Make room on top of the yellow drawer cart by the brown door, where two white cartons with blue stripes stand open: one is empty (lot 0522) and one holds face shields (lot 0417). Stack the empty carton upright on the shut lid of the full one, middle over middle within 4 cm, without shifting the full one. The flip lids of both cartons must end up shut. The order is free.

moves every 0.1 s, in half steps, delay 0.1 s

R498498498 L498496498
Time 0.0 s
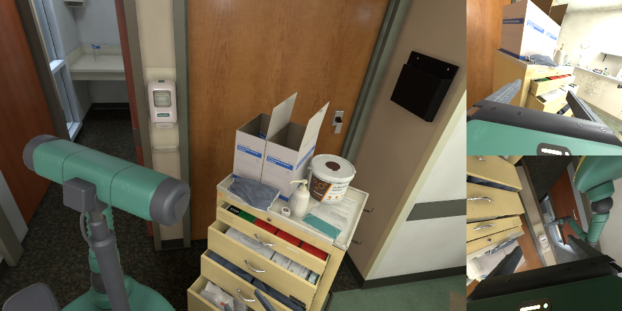C533 R521731382447507585415490448110e504669319 L446731501599508512512498401110e389670440

R498496498
R498490498e500494500 L498490498e500494500
R500484498e502486500 L500484498e500486502
R500478498e502480500 L500478498e500480502
R498472498e502474498 L498472498e500474502
R498464500e500466498 L498464500e500466502
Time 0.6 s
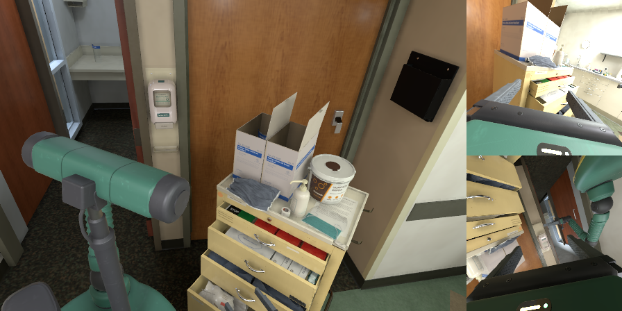C533 R521728382447507585415489448110e504665319 L446728501599508512512498401110e389665439

R498458500e502460500 L498458500e500460502
R498454498e500456502 L498452498e500456500
R498448498e496454501 L498446498e501454496
R498444498e493454503 L498444498e503454494
R498448498e496456501 L498448498e503456496
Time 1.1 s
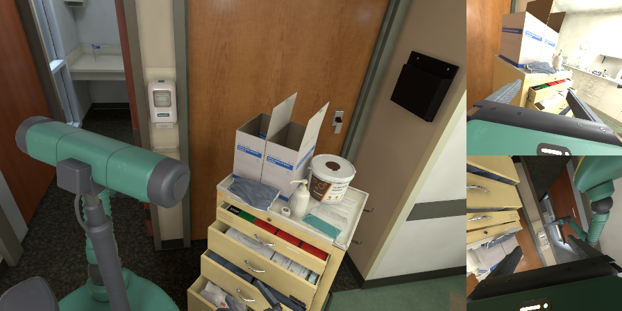C533 R521717383447507585415489448110e504655319 L446717501599508512512498401110e389656439

R500454498e500458500 L500454498e500458500
R500454498e500458500 L500454498e500458500
R500458498e502460500 L500456498e500460502
R498458498e502460500 L498456498e500460502
R498456500e500458500 L498456498e500458502
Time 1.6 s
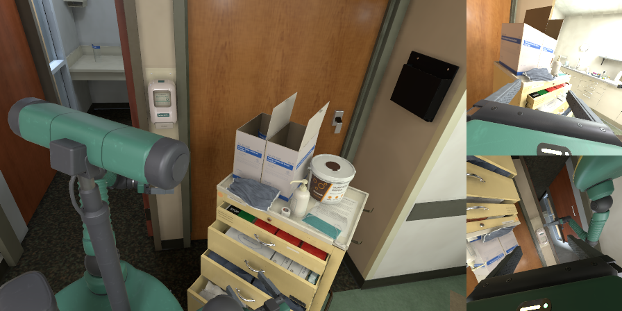C533 R521705382447507585415489448110e503644319 L446705501599508512512498401110e390645438

R498456500e500458498 L498456500e500458502
R498454498e500458500 L498456498e500458500
R498456498e500458500 L498456498e500458500
R498458498e502458500 L498456498e500458502
R498456498e502458500 L498454498e500458502
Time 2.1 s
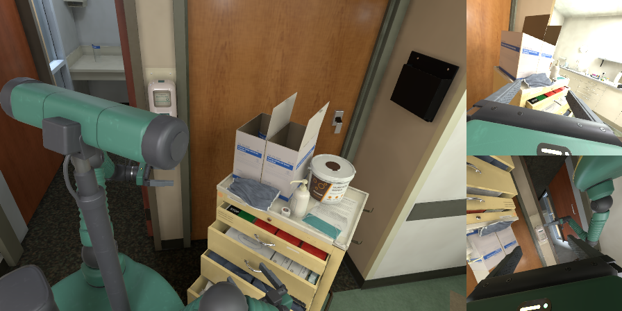C533 R521694383447507585415489448110e503633319 L446694501599508512512498401110e390634438

R498454498e500458500 L500454498e500458500
R498456498e500458498 L500456498e500458500
R500454498e500458500 L498454498e500458500
R500454498e500458500 L498454498e500458500
R498456498e500458500 L498454500e500458500
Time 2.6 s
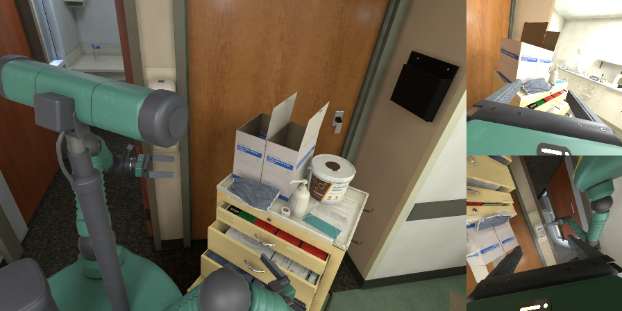C533 R521683382447507585415489448110e503621319 L446683501599508512512498401110e390622438

R498456498e502458500 L498456498e500458502
R498454498e500456500 L498454498e500458500
R498454498e500458500 L498454498e500458500
R498456498e502460500 L498456498e500460502
R498458498e502460498 L498458498e500460502
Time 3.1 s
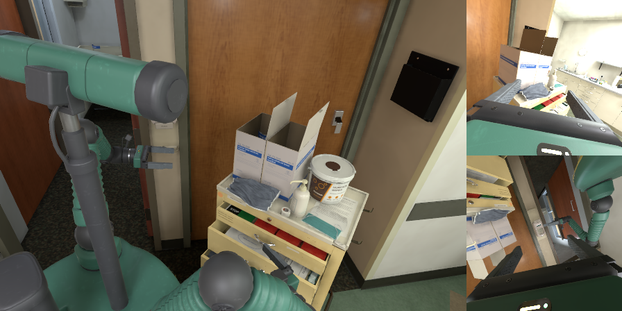C533 R521671382447507585415489448110e503610319 L446671501599508512512498401110e390611438

R498456498e500458500 L498456498e500458500
R498456498e502458500 L498456498e500458502
R498456498e502458500 L498454498e500458502
R498456498e502458498 L500454498e500458500
R498454498e500458500 L500454498e500458500
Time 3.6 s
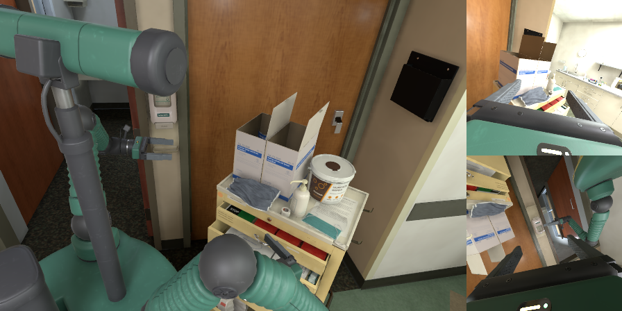C533 R521660382447507585415489448110e503599319 L446661501599508512512498401110e390600439

R500456498e500458500 L498456498e500458500
R498454498e500458500 L498454498e500458500
R498456498e502458500 L498456498e500458502
R498454498e500458500 L498454498e500458500
R498456500e500458500 L498454498e500458500
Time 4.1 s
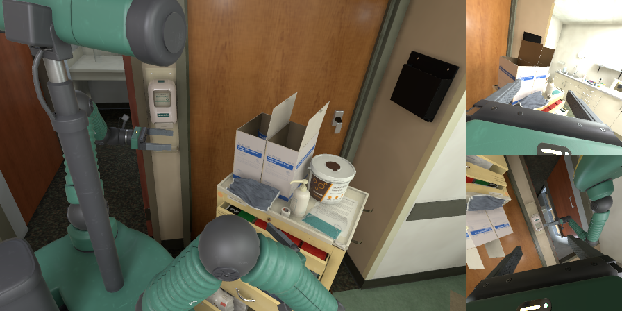C533 R521648382447507585415489448110e503585319 L446648501599508512512498401110e390586439

R498456498e500458500 L498454498e500458500
R498456498e502458500 L498456498e500458502
R498456498e502458498 L498456498e500458502
R498458498e504460499 L498458498e499458504
R498464498e507462497 L498464498e499462506
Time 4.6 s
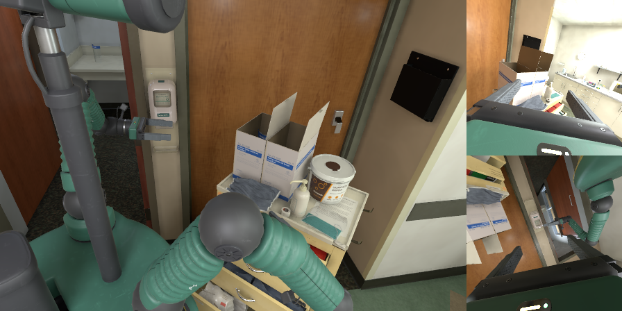C533 R521637383447507585415489448110e503574319 L446637501599508512512498401110e390575439

R498470498e507468497 L498470498e499468508
R498478498e504478499 L498478498e499476504
R498484498e502486500 L498484498e500486500
hold
hold
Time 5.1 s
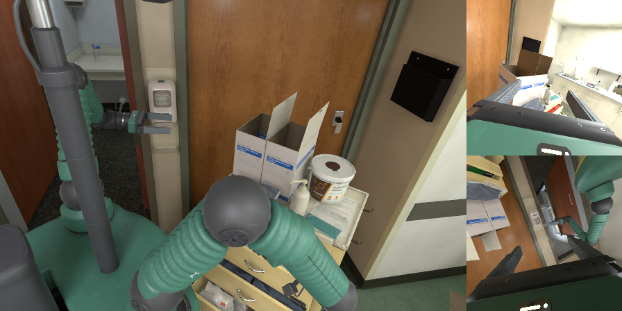C533 R521631383447507585415489448110e504569318 L446632501599508512513498401110e389570440

hold
R506492487493500495460 L494494499
R516490476484498487460 L489494502500498500500
R522488469477498482460 L485496504500496500500
R524486464473498479463 L485496504500496500500
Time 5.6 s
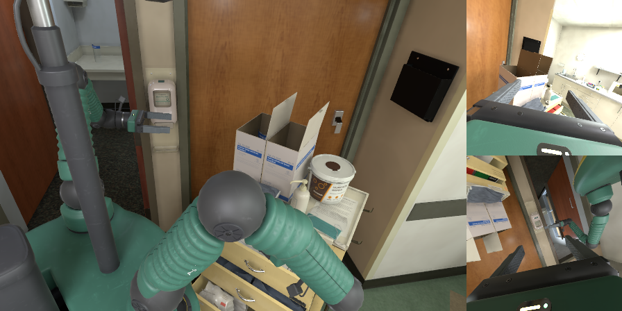C533 R523631380447514584415490448092e502567320 L445631502599508513513498401110e389570440

R527484460471498479500 L486496502500496500500
R529484460469496478500 L486496502500496500500
R529486460469496478500 L487496502500496500500
R529486460471498479500 L487496502
R529486458471498479500 L487498502500496500500
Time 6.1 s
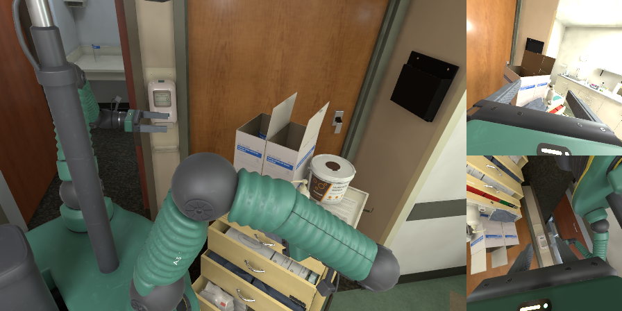C533 R531627370452549573415493448055e492563324 L441631503598508517517498401110e388570439

R529484458471496479500 L487498502
R529484458471496479500 L487496502
R532484457471496479500 L487496502500498500500
R532484457469498478500 L487496502500496500500
R532484457469498478500 L488496500502496498500
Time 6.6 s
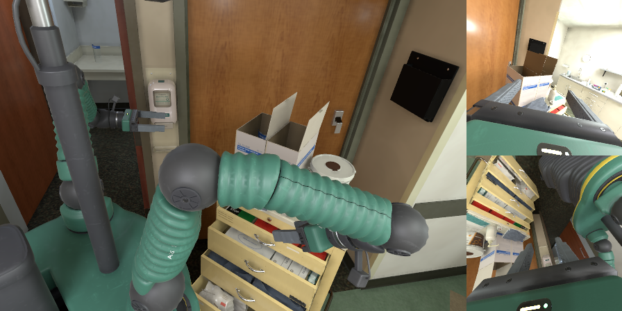C533 R540624359462574555415495448055e488562327 L438631504598508519519498402110e387570439

R530484456471496479500 L488496500502496498500
R530482454471496479500 L486496502500496500500
R532482455470498477500 L486496502
R532482455470498477500 L486496502500496500500
R532480457471496479500 L486496502
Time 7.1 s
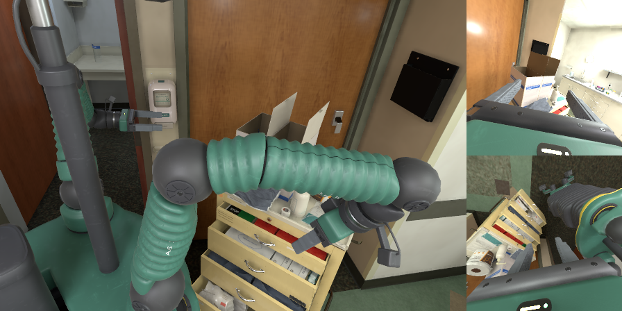C533 R547620349476591533415497447055e486561329 L436631505597508522522498403110e387570439

R532478455471496479500 L486496502500496500500
R534480455469498478500 L486498500500496500500
R534480455469498478500 L486498500500496500500
R534478453470496477500 L488496500
R532476453470496477500 L487496502500498500500
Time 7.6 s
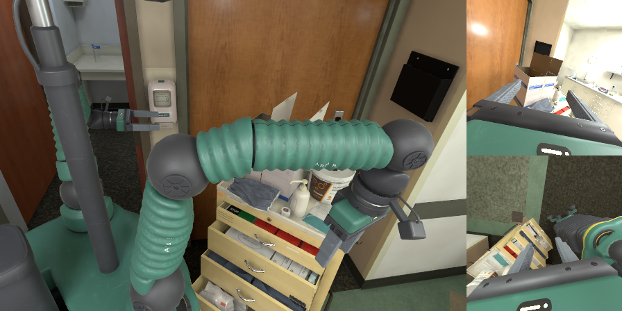C533 R557615337494600506416498445055e484561330 L432631506596508525526498403110e386570438

R532476455469498478500 L490496500500496500500
R532476455469498478500 L490496500
R534476453470496477500 L490496498
R532476455471496479500 L490498498500498500500
R524480464477498482500 L490498500
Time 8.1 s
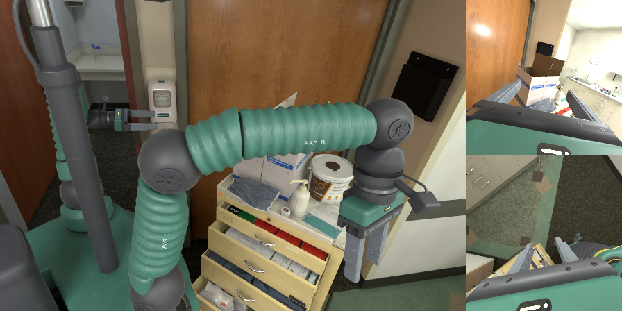C533 R566610326514597479418499443055e480560332 L430631507596508527528498404110e385570438

R519484475484500487500 L490496500502498500500
R509490485491500492500 L494496499502498500500
hold
hold
hold
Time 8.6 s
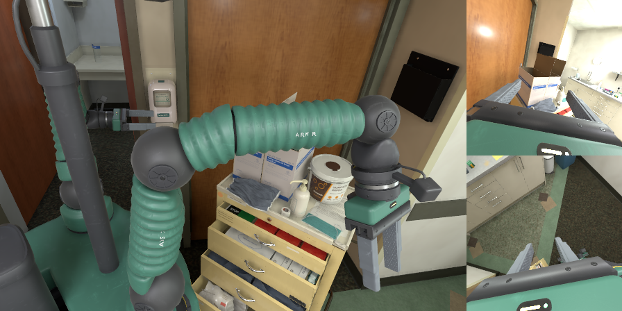C533 R570607321523591467418500442055e478560333 L428631508595508529529498404110e385570438

hold
R499498496 L499496496
R499496494 L497494493
hold
R499498494
L499496496
hold
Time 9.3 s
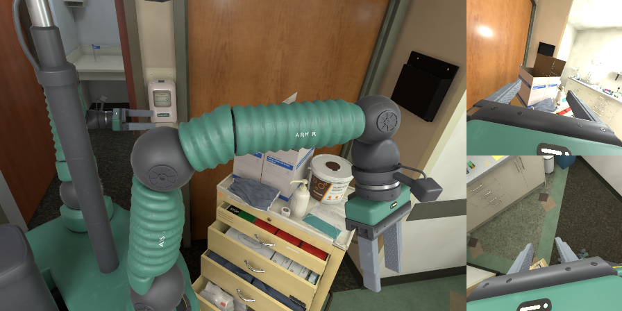C533 R570606320523591467418500442055e478560333 L428631507595508529529498404110e385569437

hold
B500501500
B500507502
B501516505
B501526508
B502534511
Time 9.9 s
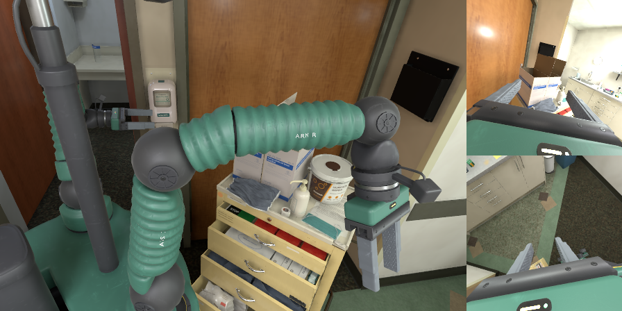C533 R569608323523592468419500442055e474560339 L425630509595508530530499405110e380569442

B502542513
L484504513498500498500 B502549515
B502555517
L494498501 B503560519
B503563520
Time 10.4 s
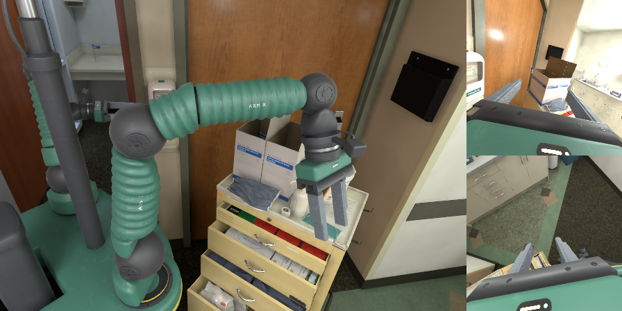C533 R553607349525591468422500437055e459560357 L400631528593508535535498406110e361570456

B502565521
B502567521
B502567521
R494496497 B502565520
B503563520
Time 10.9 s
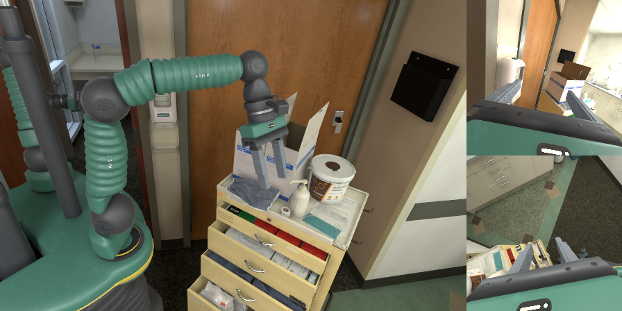C533 R528607386528591470427500431055e435560386 L361631552590508542543498410110e328569477

B503559519
B502553517
B502547514
B502540512
B501531510
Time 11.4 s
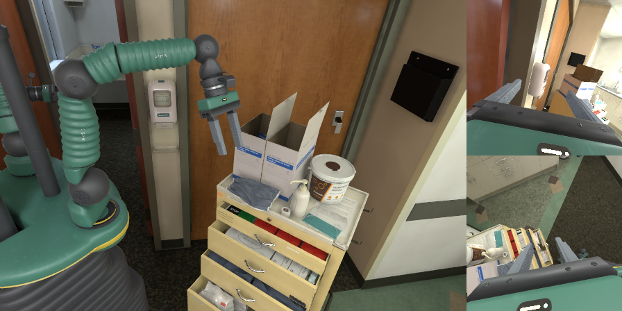C533 R503606418530591472432500427055e412560410 L325632571587508548549498413110e299569493

B501522507
B501514504
B501506502
B506500502
B516498504
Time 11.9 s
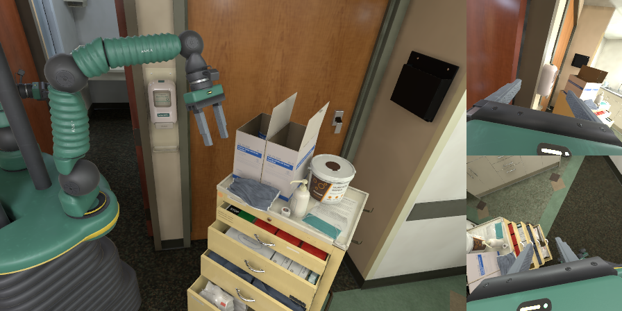C533 R495606427531591473434500425055e405560419 L313631576586508550551498414110e290569498

B528499506
B538499508
B546499510
B553498512
B559498513
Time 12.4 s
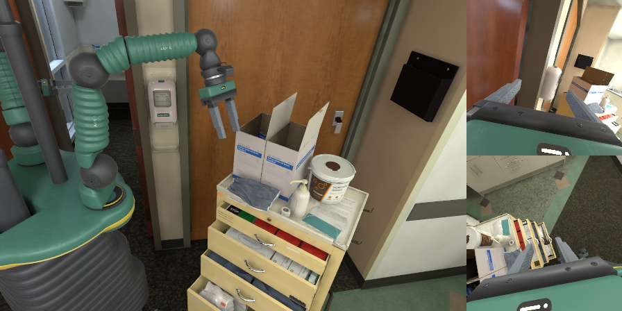C533 R505606443531591474436500423055e413560433 L320630587585508553553498415110e296569510

B563498514
B565498514
B565497514
B563497514
B559498513
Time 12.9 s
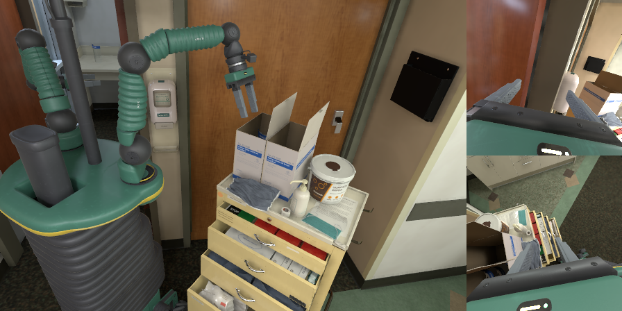C533 R523606482533591476440500420055e432560466 L330631616582508557557498418110e311569537

B553498512
B546498510
B537499508
B528499507
B517499504
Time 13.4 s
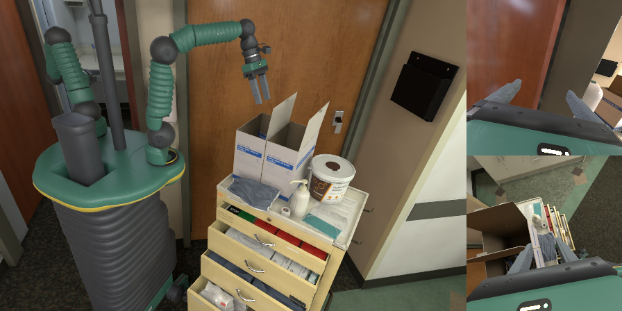C533 R537607514533591477443499418055e445560493 L338631639579508561561498421110e322569558

B507500501
hold
hold
hold
hold
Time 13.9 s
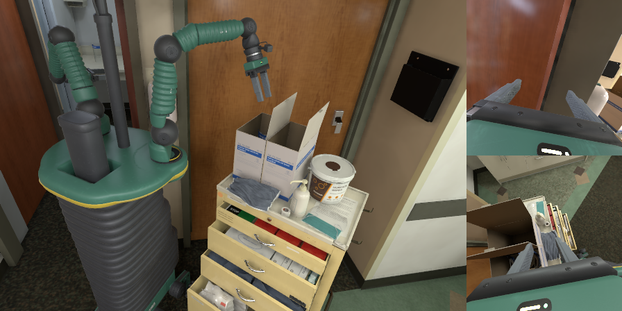C533 R537606517534591477444500417055e447560497 L338631641579508561562498421110e324569562

hold
hold
hold
hold
hold
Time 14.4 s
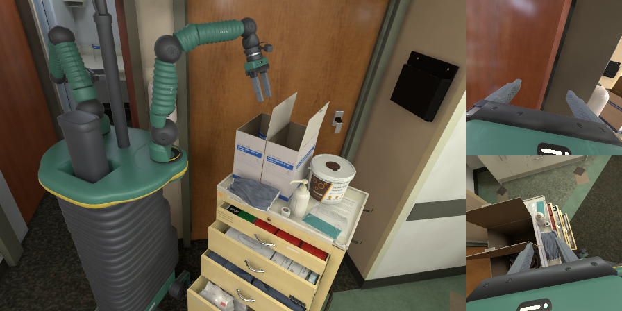C533 R538607518534591477444500417055e448560497 L339631643579508561561498421110e324569562

hold
R523502506
R550504515
R578508521500498500500
R595512524
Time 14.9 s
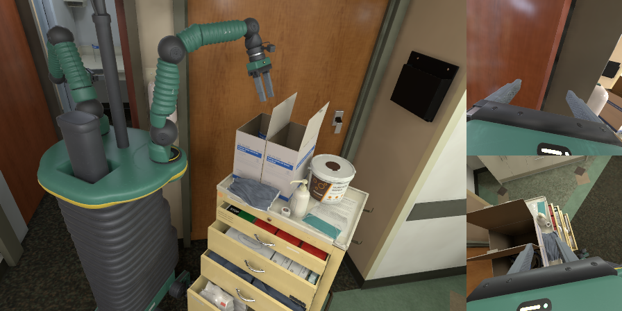C533 R542607519534591477444500417055e453561498 L338631642579508561561498421110e324569562

R601516527500496500500
R597522527
R578538528
R556558530501498496500
R526570529
